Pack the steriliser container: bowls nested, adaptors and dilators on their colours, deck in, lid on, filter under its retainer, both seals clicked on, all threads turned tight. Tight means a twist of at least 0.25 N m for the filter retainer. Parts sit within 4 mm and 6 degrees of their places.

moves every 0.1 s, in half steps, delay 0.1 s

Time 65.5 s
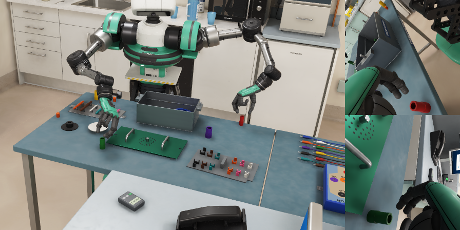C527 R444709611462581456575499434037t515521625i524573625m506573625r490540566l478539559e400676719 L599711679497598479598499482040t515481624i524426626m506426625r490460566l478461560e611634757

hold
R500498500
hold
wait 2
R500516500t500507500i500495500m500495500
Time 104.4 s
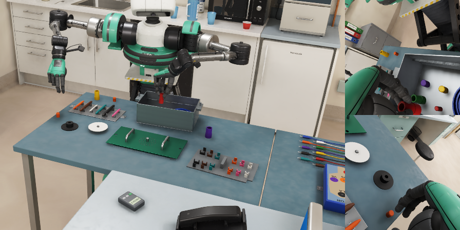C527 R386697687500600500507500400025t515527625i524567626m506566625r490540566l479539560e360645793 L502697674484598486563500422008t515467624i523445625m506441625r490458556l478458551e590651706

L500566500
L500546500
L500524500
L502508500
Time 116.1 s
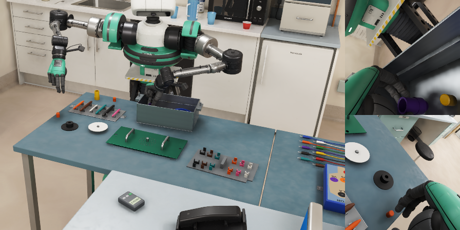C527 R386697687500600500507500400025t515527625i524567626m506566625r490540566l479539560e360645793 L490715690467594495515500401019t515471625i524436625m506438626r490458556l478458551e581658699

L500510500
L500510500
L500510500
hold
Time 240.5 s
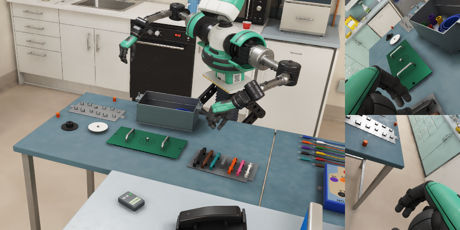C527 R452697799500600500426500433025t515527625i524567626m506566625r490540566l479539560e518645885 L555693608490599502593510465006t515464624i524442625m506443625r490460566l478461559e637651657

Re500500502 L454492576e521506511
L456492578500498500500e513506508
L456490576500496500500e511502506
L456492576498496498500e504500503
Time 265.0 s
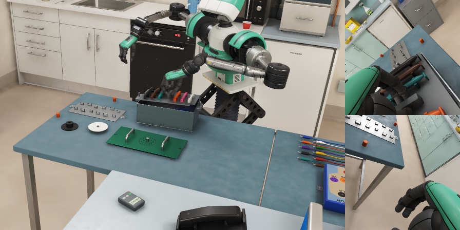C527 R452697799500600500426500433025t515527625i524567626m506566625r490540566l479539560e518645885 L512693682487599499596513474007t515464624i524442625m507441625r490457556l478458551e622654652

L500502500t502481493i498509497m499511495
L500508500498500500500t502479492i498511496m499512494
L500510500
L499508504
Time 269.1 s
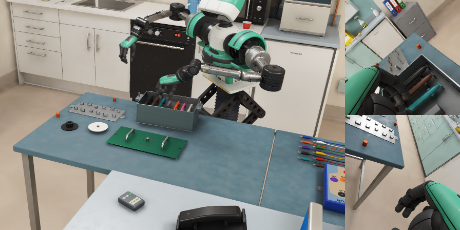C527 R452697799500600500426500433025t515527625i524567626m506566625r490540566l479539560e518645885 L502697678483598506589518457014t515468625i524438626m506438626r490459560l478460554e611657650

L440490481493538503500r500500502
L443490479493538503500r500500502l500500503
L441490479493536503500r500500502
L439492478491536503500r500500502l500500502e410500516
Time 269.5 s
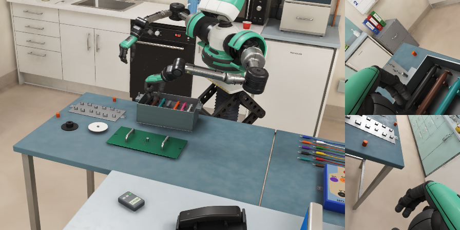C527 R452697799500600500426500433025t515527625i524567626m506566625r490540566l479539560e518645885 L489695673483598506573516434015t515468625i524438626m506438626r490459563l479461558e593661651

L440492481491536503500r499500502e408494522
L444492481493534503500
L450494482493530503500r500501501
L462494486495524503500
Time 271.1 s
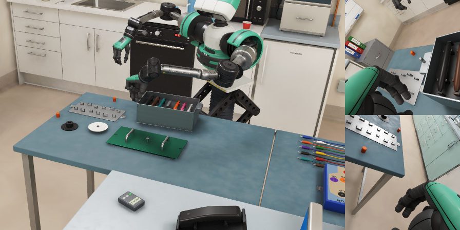C527 R440697787500600500434500424025t515527625i524567626m506566625r490540566l479539560e496645880 L475693659482598502554512417015t515468625i524438626m506438626r490460566l478461560e570658663

B530466565
L500500500 B534463571
B536461576
B537460579
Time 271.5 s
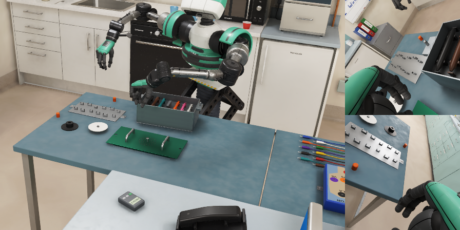C527 R421697763500600500452500413025t515527625i524567626m506566625r490540566l479539560e457645865 L482693644482598499570512430015t515468625i524438626m506438626r490460566l478461560e575658668

B537459579
B537460578
B536461576
B534463571
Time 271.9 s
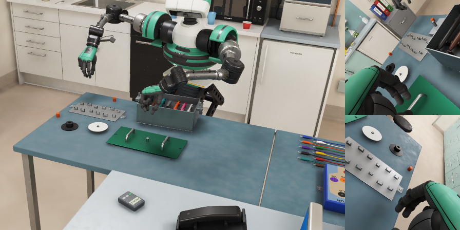C527 R407697731500600500473500404025t515527625i524567626m506566625r490540566l479539560e418645838 L493693629483598495585512448015t515468625i524438626m506438626r490460566l478461560e578658674

B530466565
B526470557
B522475549
B518480539
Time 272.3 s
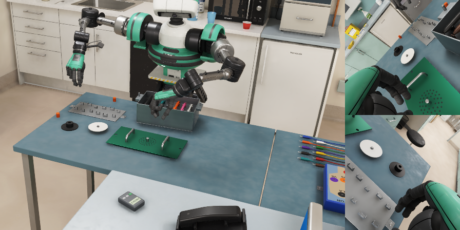C527 R401697705500600500490500400025t515527625i524567626m506566625r490540566l479539560e393645813 L504693620484598492593512464015t515468625i524438626m506438626r490460566l478461560e580658679

B512486527
B507491515
hold
hold
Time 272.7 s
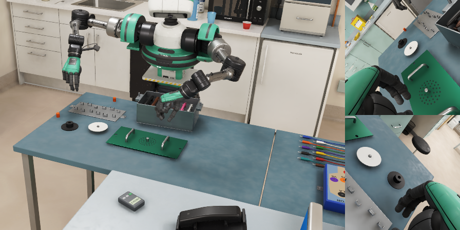C527 R400697697500600500496500400025t515527625i524567626m506566625r490540566l479539560e386645804 L507693618485598491594512469015t515468625i524438626m506438626r490460566l478461560e580658681

hold
hold
hold
hold
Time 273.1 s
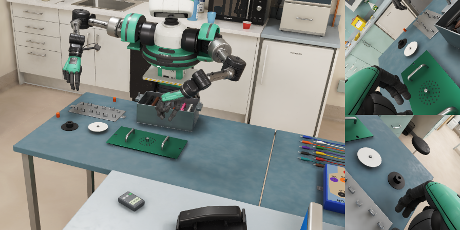C527 R401697697500600500496500400025t515527625i524567626m506566625r490540566l479539560e386645805 L508693618485598491594512469015t515468625i524438626m506438626r490460566l478461560e580658681

hold
hold
R514502488498492500500t500499500i500501500m501502500 L502522502i500499500m500499500
R531506472498484500500 L502548502t500506500i500494500m500494500
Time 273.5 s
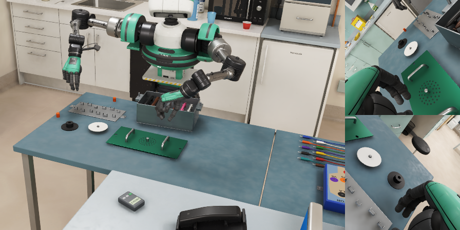C527 R401697696500600499498499400025t515527625i524567626m506567625r490540566l479539560e386646804 L508695618485598491594512469015t515468625i524438626m506438626r490460566l478461560e580659681

R545510456498476502500t500499500m500502500 L504570503
R557510446496472501500t500499500 L504576503498500502500
R564512441494468501500 L504568503
R568512440494464501500 L504548503
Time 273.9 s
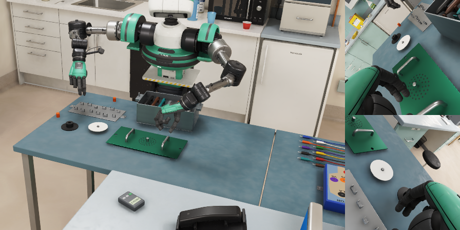C527 R413700685500600497518497402027t515526625i524568626m506568625r490540566l479539560e384662791 L508710619484598490594512469026t514474625i524432626m506432626r490460566l478461560e582666682

R568512438494464501500 L502524502
R568512438494464501500
R568514438492464501500
R568514438492464501500
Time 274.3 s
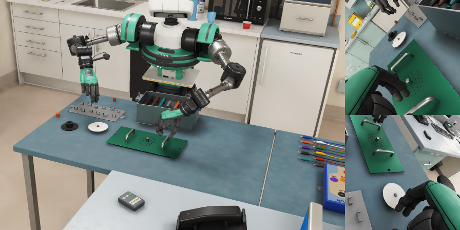C527 R427703672500600493544493410028t515525625i524568626m506569625r490540566l479539560e388676773 L508713619484598490594512469027t514474625i524432626m506432626r490460566l478461560e582668683

R568512438494466501500 L500500500
R568512438494466501500
R566514437494464501500
R566512437492464501500e542510426
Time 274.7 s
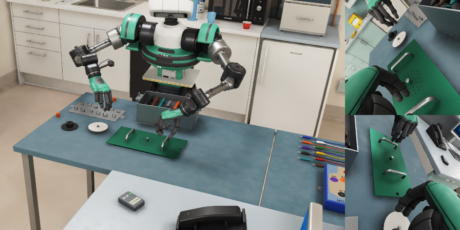C527 R442706658502599489566491425028t515525625i524568626m506569625r490540566l479539560e397683755 L508713619484598490594512469027t514474625i524432626m506432626r490460566l478461560e582668683

R566512437492466501500
R566512437492466501500
R568514440494464501500
R566512439494464501500
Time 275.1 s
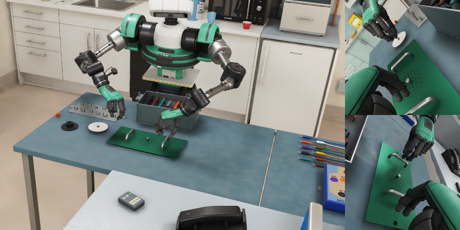C527 R457708644505599486583488446028t515525625i524568626m506569625r490540566l479539560e408683739 L508713619484598490594512469027t514474625i524432626m506432626r490460566l478461560e582668683

R561512443494468501500
R555510448494472501500
R542508462494478501500
R528504474496486501500
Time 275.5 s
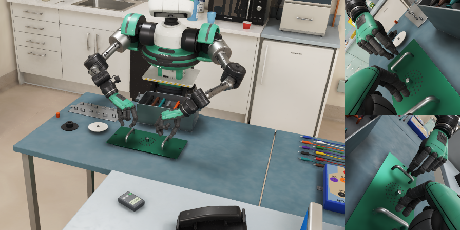C527 R469711633508598483593487466028t515525625i524568626m506569625r490540566l479539560e422680726 L509713619484598490594512469027t514474625i524432626m506432626r490460566l478461560e582668683

R514502488498492500500
R503498496498498500500
hold
hold
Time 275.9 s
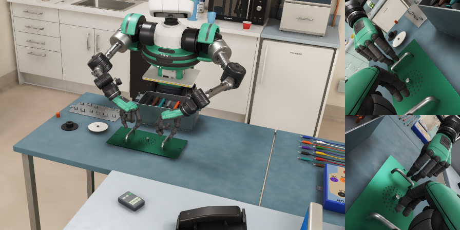C527 R470711631508598483594487469028t515525625i524568626m506569625r490540566l479539560e425679724 L508713619484598490594512469027t514474625i524432626m506432626r490460566l478461560e582668683

R500516500t500504500i500495500m500498500 L500514500t501496500i500504500m500504500
R500530498t500505500m500495500 L500528500t501494499i499503499m500503499
R500536498500500502500 L500534502t502485496i499507498m500507497r500499498l501500498e500506502
R500528500t500504499i499497499m500498500 L500528502t500496499i500502499m500502499r500499500l501500500
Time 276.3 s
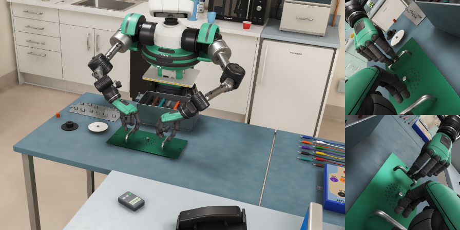C527 R470716631507598482594487469019t515530625i524563626m506564625r490540566l479539560e425681725 L508718619484598490594512469015t516467623i523437625m506437624r490460565l479461559e581669683

R500516502t500501500i500500499m500499500 L502514500t501490497i499506499m500505498r500500499l500500498
Ri500501500 L500506502r500500497l500500497
Lt501491497m500504499
R498500500 Lt499509503i501496502m500496503r500500502l500500502
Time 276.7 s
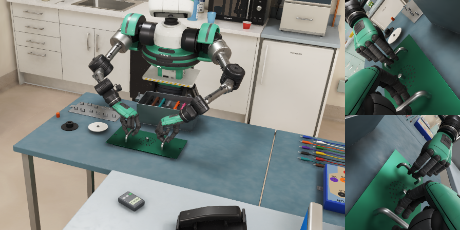C527 R470718631507598482594488469018t515531624i524563625m506564625r490540566l479539560e426682725 L509720619484598490594512469006t516462622i523440624m506440623r490460562l479461556e581669683

Lt499511503i501495502m500495503r500500502l500501502
Rt500503500i500496500m500498500 Lt499505502i501498501m500498502r500500503l500500503
Rt500505500i500494500m500495500 Lt501490497i500505498m500505498r499500500l500500499
Rt500505500i500494500 Lt500496500i500504500m500503500r500500501l500500501
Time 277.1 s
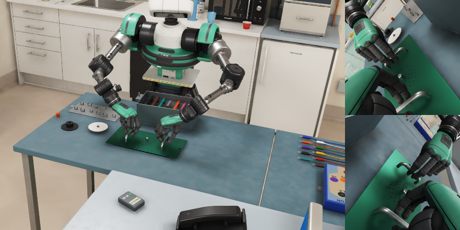C527 R470718631507598482594488469013t515533625i524560626m506561625r490540566l479539560e426682725 L508720619484598490594512469013t515467624i524438625m506438625r490460565l478461559e581669683

Rt500505500i500494500m500495500 Lt500496500i500505500m500505500r500500501
Rt500500499i500494500m500495500 Lt500502500i500499500m499500500
Rm500495500 Lt501494498i499502499m500503498r500500499l501500499
Rt500506498i499496498m500499499 Lt501487495i499505497m500505496r500500497l501500497
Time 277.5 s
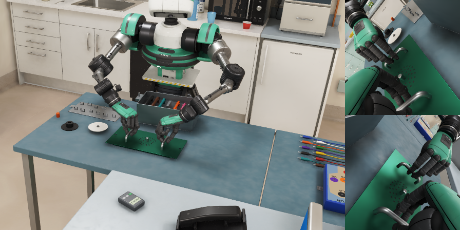C527 R470718631507598482594488469007t515534624i524555626m506556626r490540566l479539560e426682725 L508720619484598490594512469008t515464623i524440625m506440625r490460566l479461559e581669683

Rt501515496i498495497m500497497r500501498l500500498 Lt501485494i499507497m500507496
Rt502521493i498492496m500494496r500500497 Lt501487495m499507497r500500497l501500497
Rt502520493i498491496m500492496r500500497l501500497 Li499507498m499508497r500500497
Ri498490496m499492496r500500497 Lr500500497l501499498
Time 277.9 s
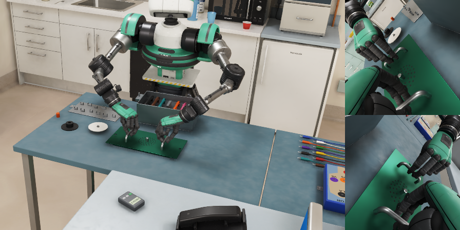C527 R470719631507598483594488469003t515537624i524555625m507557625r490540563l479539557e426682725 L508720619484598490594512469005t516461623i524441624m506441624r490460562l479461556e581669683

Rr500500497l501501497 Lr500500497l500500498
R502494502r500500497 L500494502
R502484502t502518494r500500497l500500498 L500484502t501487495r500499497l500500498
R500472500r500501497l500500498 L500472502
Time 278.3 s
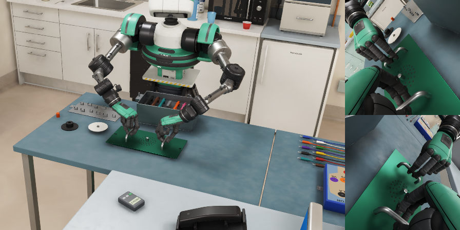C527 R470718631507598483594488469003t515537624i524555625m506557625r490540560l479540554e425682725 L509719619484598490594512469005t515462623i524442625m506442624r491460559l479461553e582669683

R500456500 L500456502
R502442502 L500442502m500507497r499499499l500499499
R502430502r500501498l500501499 L500428502
R501422504e489466492 L501422506
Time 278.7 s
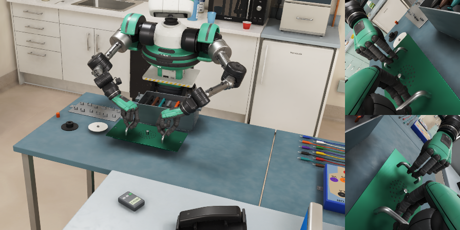C527 R470706631507598482594488469002t515538624i524554625m506556624r490541558l479540552e424677724 L508708619484598490594512469005t516462623i524442625m507442624r490459557l479460552e583665682

R506422515 L505420517r500499499l500499499
R512426530t502518493r499501499l500501499 L512426530500498500500
R519442547500498500500 L519442549e556478519
R525458563 L526458567500498500500
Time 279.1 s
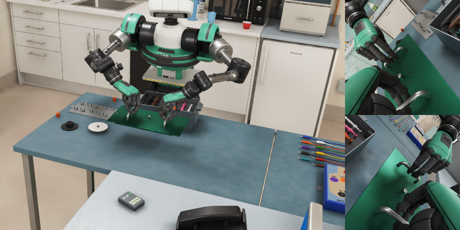C527 R472692637507598482594488469002t515538624i524554625m506556624r490542556l478541551e420673725 L511693625484598490595512470005t516462623i524442625m507442624r490458556l478459551e590660684

R527474571500498500500 L529474575500498500500
R529484575502496500500 L530484578502496500500
R529486575t502512495i498494498r500501500 L530488578
R529488573502496500500m500497499 L530488580502498500500
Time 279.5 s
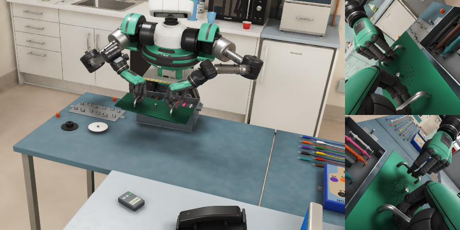C527 R478688652507598482595488471000t515543622i523551624m506552622r490542556l478542551e413677731 L517689641484598489595512472005t516462623i524442625m507442624r490458556l478459551e605659693

R529488573e474508526 L530488580500498500500
R531488576500496498500t502511496e474506524 L530486580500496500500
R531486576i498493497 L529486577
R529486575502496500500 L529488577502498500500
